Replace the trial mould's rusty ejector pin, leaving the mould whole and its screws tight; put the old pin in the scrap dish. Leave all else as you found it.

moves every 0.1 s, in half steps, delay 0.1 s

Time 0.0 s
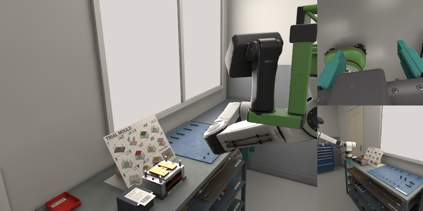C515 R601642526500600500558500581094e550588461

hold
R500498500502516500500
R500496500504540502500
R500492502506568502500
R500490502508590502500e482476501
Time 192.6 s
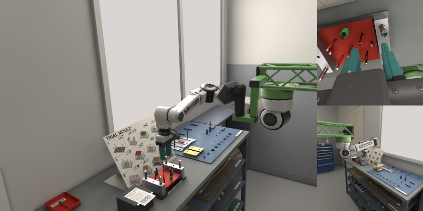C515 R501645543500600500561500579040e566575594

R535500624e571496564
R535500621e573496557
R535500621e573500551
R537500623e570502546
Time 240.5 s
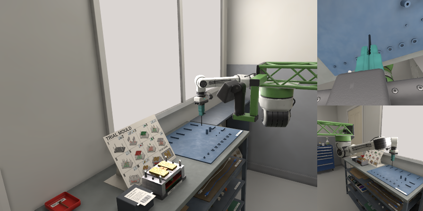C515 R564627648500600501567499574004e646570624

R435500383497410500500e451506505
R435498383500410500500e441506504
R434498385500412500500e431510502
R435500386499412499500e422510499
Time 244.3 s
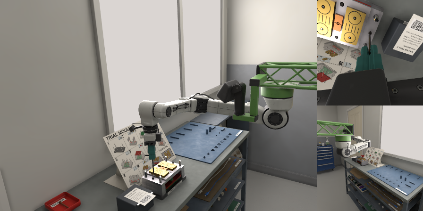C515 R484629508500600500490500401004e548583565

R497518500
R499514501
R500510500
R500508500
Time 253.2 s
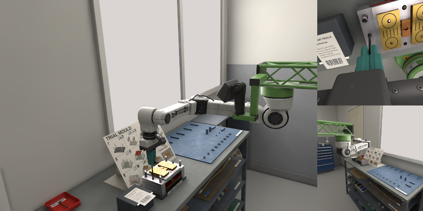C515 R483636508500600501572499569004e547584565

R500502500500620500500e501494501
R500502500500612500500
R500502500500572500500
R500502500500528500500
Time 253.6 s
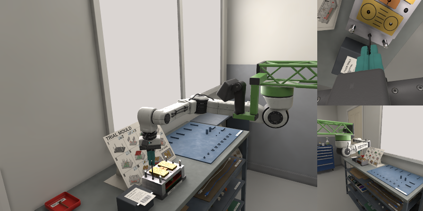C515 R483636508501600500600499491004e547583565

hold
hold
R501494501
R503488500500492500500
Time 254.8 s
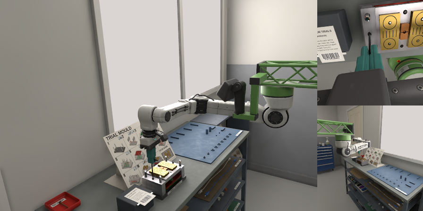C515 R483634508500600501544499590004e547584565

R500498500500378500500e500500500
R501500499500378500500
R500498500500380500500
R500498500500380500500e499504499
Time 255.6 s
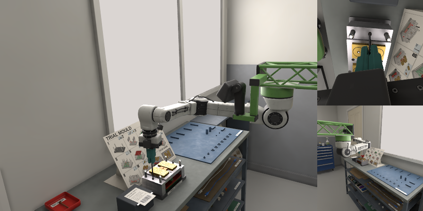C515 R483633508500600499403500525004e547586565

R500502500500378500500
R500498500500378500500e499500499
R500498500500378500500
R501500499500378500500
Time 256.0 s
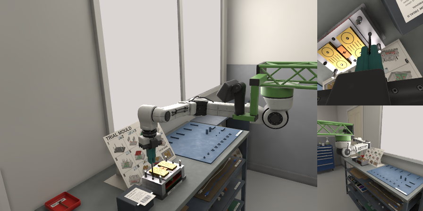C515 R483633508500600499419500441004e547587565

R501502499500380500500e500504500
R500498500500380500500
R500498500500378500500
R501504499500386500500e500504500
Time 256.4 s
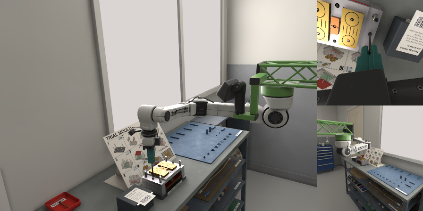C515 R483633508501600500494500400004e547587565

R500510500500428500500
R500514500
R500512500499496499500
hold
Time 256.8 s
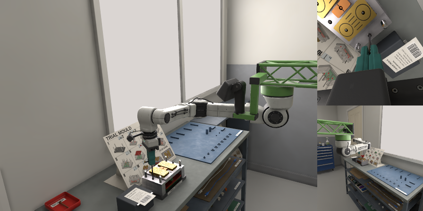C515 R483636508501600500536500407004e547589565

hold
R501502499500500500500
hold
R500502500500508500500
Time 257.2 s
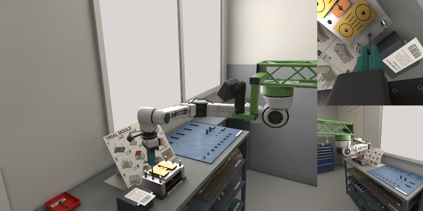C515 R483636508501600500537499407004e547589565

R500502500500550500500
R500502500500594500500e501498501
R501502501500616500500
R501502501500622500500e501496504
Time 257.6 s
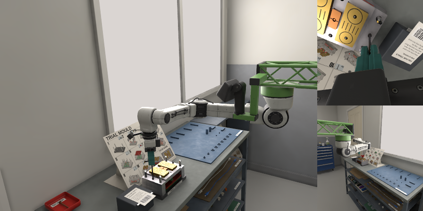C515 R483636508501600499493499400004e547589565

R501502501500624500500
R500502500500622500500
R500502500500620500500e500498500
R500502500500622500500
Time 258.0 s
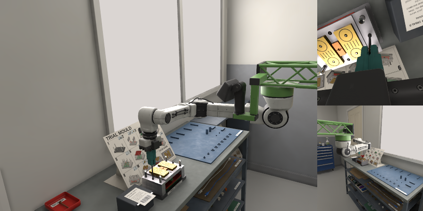C515 R483636508500600499418499442004e547589566

R500502500500622500500e500496500
R500502500500622500500
R501502499500622500500e501498501
R501502499500622500500
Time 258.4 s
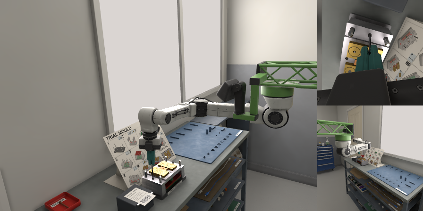C515 R483636508499600500404499527004e547588566

R500502500500620500500e501496501
R500502500500620500500
R500502500500622500500e500496497
R500502500500622500500
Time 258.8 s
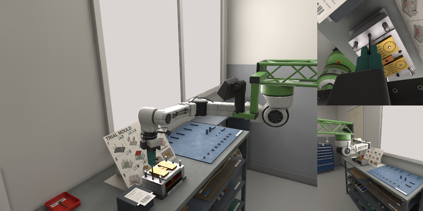C515 R483636508500600501460499592004e547587565

R500502500500622500500e500498497
R501502499500620500500
R501502499501620501500e501498501
R501502499500622500500
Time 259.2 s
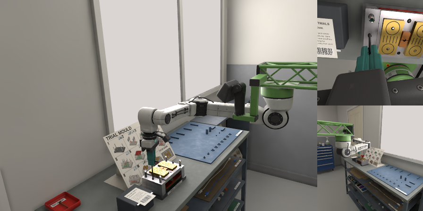C515 R483636508500600501545499589004e547587565

R500502500500622500500e501496501
R500502500500622500500
R500502500500620500500e501494501
R500502500500612500500
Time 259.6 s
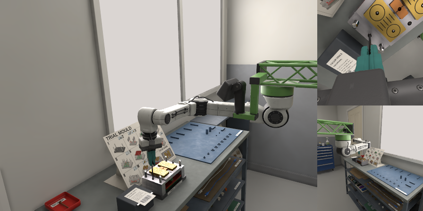C515 R483636508501600501598499521004e547586565

R500502500500572500500
R501502501500528500500
hold
hold
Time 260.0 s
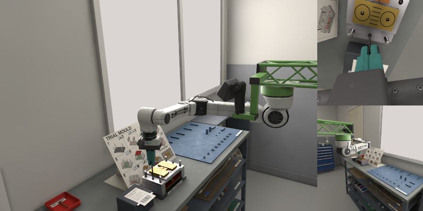C515 R483636508501600500598499478004e547586565

R501494499
R501488499501492499500
R501484499500450500500e500488497
R501488501500406500500e501492501
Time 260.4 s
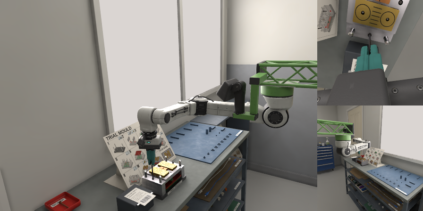C515 R483635508501600500599499484004e547586565

R500494503500384500500e500498500
R500496500500380500500
R501498499500378500500
R501498501500378500500e500502503
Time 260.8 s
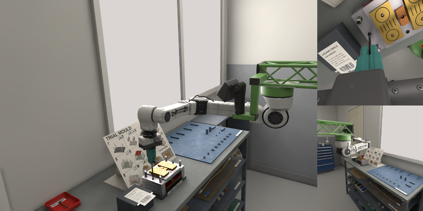C515 R483634508500600501578499562004e547585565

R501500501500380500500
R500500500500380500500
R500502500500378500500e499502499
R500498500500378500500
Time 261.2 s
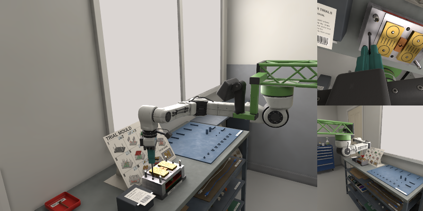C515 R483634508500600500501500600004e547587565

R500498500501380501500
R500500500500380500500e499500499
R500500500500378500500
R499498501500378500500
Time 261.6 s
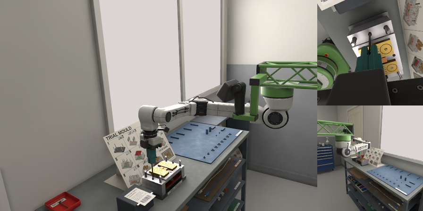C515 R483634508500600500424500564004e547587565

R500498500500378500500e500500500
R500500500500380500500
R500498500501380501500
R501500499500378500500e500502500
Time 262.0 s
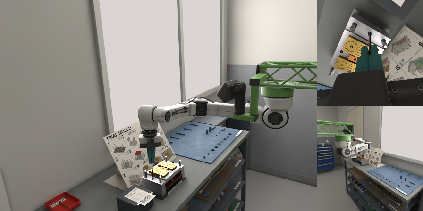C515 R483634508500600499402499482004e547587565

R501498499500378500500
R500500500500380500500e500496500
R500502500500380500500
R500498500500378500500
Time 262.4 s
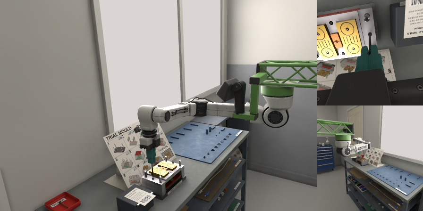C515 R483634508500600499452499412004e547588565

R501502499500378500500
R501502499499386501500e497500497
R500508500500428500500
R500514500500472500500
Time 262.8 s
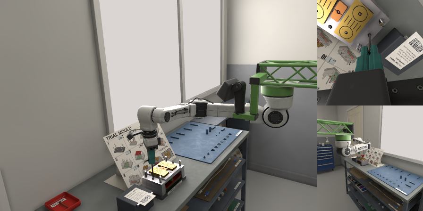C515 R483635508501600499532499405004e547589565

hold
hold
R501502501
hold
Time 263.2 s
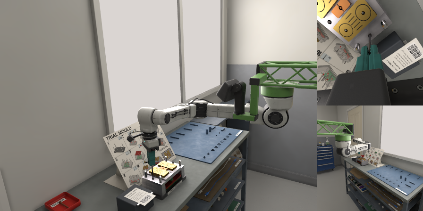C515 R483636508501600500537499407004e547590565

R500502500500510500500
R500502500500550500500
R500502500500594500500e500500500
R501502501500616500500
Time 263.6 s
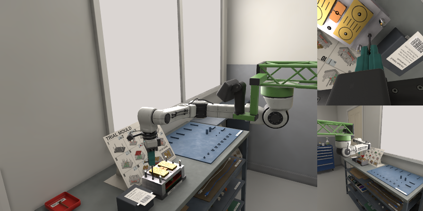C515 R483636508500600499514499401004e547590565

R501502501500622500500e499498501
R501502501500622500500
R500502500500622500500e500498500
R500502500499622499500
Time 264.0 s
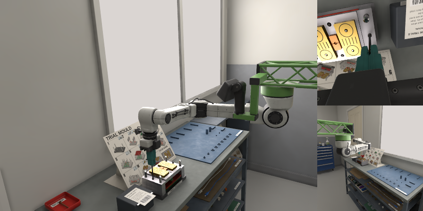C515 R483636508499600499433499426004e547590566

R500502500500622500500e499500499
R501502499500622500500
R501502501500622500500e501496501
R501502501500620500500
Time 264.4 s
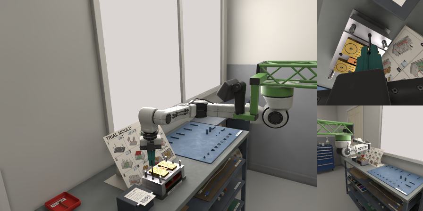C515 R483636508499600500400499506004e547590566

R500502500500620500500
R501502499500622500500e497498497
R500502500500622500500
R500502500500622500500e501494501
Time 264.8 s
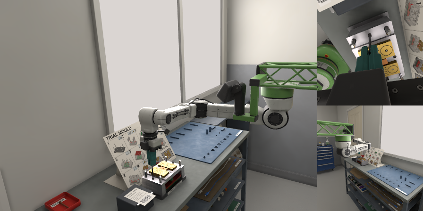C515 R483636508499600501441499581004e547589565

R500502500500622500500
R501502499500620500500
R500502500500620500500e500500497
R500502500500622500500
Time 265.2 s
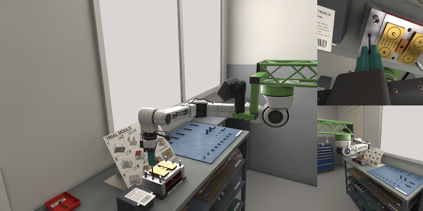C515 R483636508500600501524499597004e547589565

R500502500500622500500e501496501
R501502499500622500500
R501502501500622500500
R501502501500620500500e500500500
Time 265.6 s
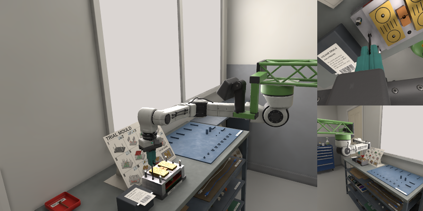C515 R483636508501600501591499542004e547588564

R500502500500612500500
R500502500500572500500
R500502500500528500500
hold
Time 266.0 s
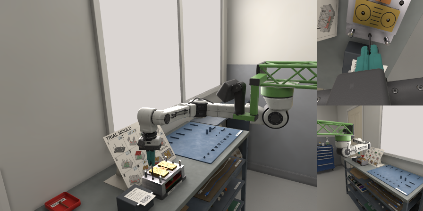C515 R483636508501600500598499479004e547589564

hold
R503494500
R503486500500492500500
R501484501500450500500e500486500
R500488500501406499500e500490497
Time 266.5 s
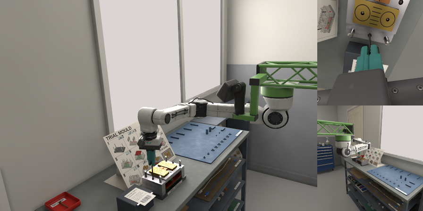C515 R483635508501600500598499480004e547588565

R500494500500384500500e500498500
R501498499500380500500
R501500501500378500500
R500498500500378500500e500498500
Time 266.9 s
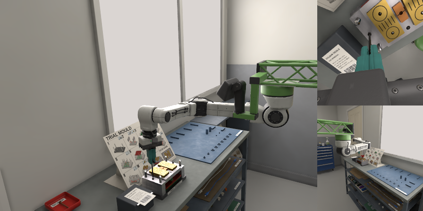C515 R483634508500600501585499553004e547588565

R500500500500380500500
R500498500500380500500
R500498500500378500500e500500500
R500500500500378500500
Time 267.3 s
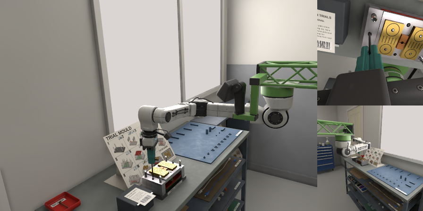C515 R483634508500600500512500599004e547588565

R500498503501380501500e500498503
R500498500501380501500
R500500500500378500500e499498499
R500502500501378499500
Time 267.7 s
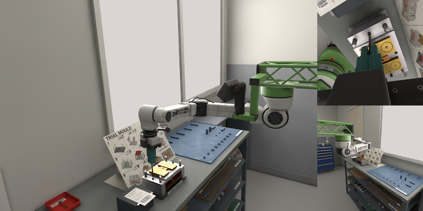C515 R483634508499600500431499573004e547588565

R500498500500380500500e499500499
R501498499500380500500
R500500500500378500500e499500499
R500500500500378500500
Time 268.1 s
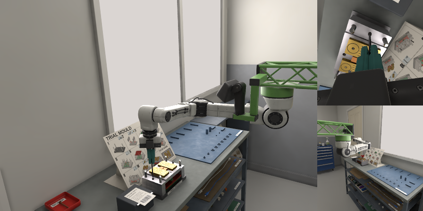C515 R483634508500600499400500493004e547589565

R499498499500378500500e500498497
R500498500500380500500
R501498499500380500500e501498501
R501498499500378500500
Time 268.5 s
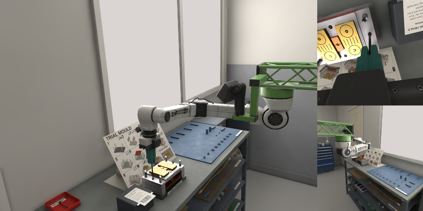C515 R483634508500600499443500418004e547589565

R500502500500378500500
R500506500500388500500e501504501
R500508500500428500500
R500514500500472500500
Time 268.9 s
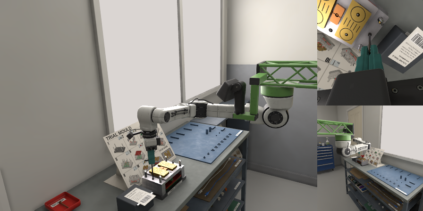C515 R483635508501600500525499403004e547589564

hold
R503504500
hold
hold
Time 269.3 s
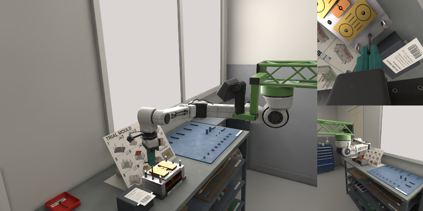C515 R483636508501600500537499407004e547590565

R500502500499546499500
R500502500499592499500e499504499
R500502500500612500500
R500502500500614500500e501500504
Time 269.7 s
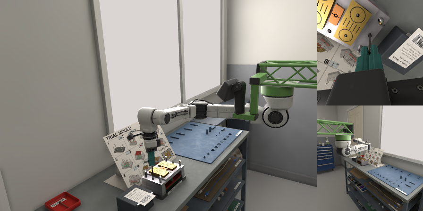C515 R483636508501600499506499400004e547591565

R500502500500614500500
R500502500500614500500
R500502500500614500500
R501502501500614500500
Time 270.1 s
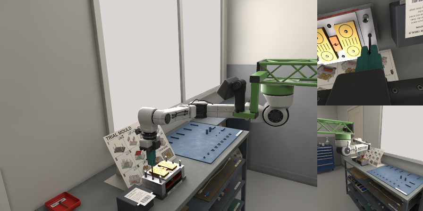C515 R483636508500600499431499428004e547591565

R501502501500614500500
R501502501500614500500
R500502500500612500500
R501502499500612500500
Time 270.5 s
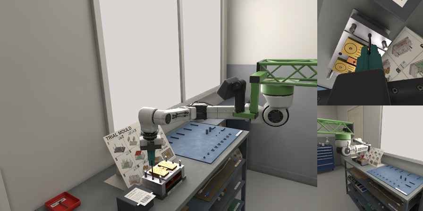C515 R483636508499600499400499502004e547594565

R500502500500614500500
R500502500500614500500
R500502500500614500500
R501502499500614500500
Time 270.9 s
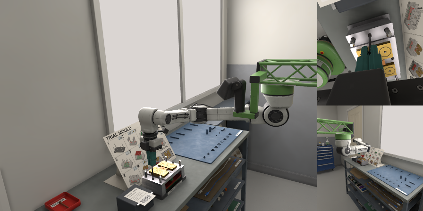C515 R483636508499600500434500575004e547597564

R501502499500614500500
R500502500500612500500
R500502500500612500500
R501502501500610500500
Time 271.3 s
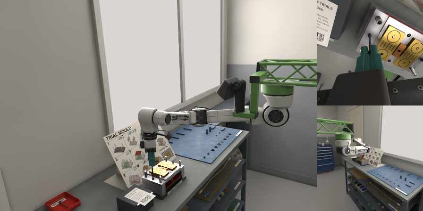C515 R483636508500600501510499600004e546601562

R501502501500590500500e503418528
R500502500500568500500
R501502504500560500500
R501502499500554500500
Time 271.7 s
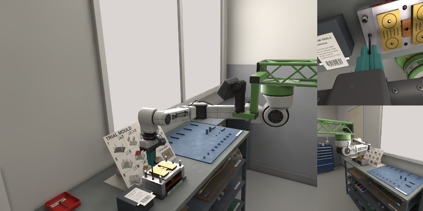C515 R483636508500600501569499573004e547592564

R501502499500554500500
R500502500500554500500
R500502500500554500500
R501502501500554500500
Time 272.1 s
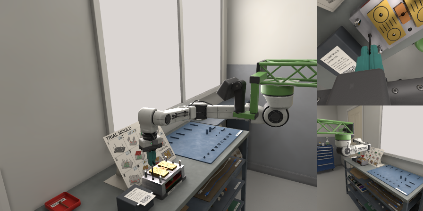C515 R483636508500600501592499540004e547592564

R501502501500554500500
R501500499500552500500
R500500500500498500500
hold
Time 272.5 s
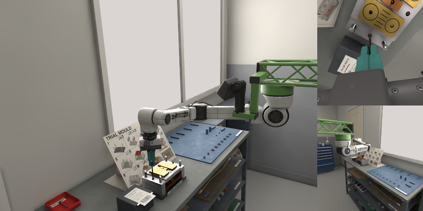C515 R483636508500600500600500503004e547594564

hold
hold
hold
R500488500500494500500e499480501
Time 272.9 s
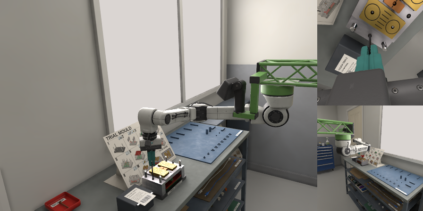C515 R483636508500600500599500513004e546594564

R501476501500482500500
R503462503500458500500e503456506
R506456506500434500500e504458507
R510460513500412500500e509464517
